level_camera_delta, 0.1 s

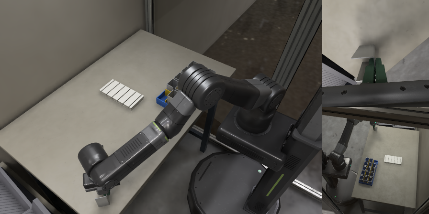R -190 898 391, 0 100 0, 97 0 23, 2. Base. Camera 960, 0 75 66, 100 0 0

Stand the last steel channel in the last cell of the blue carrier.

R500477500500500500498 B500500500
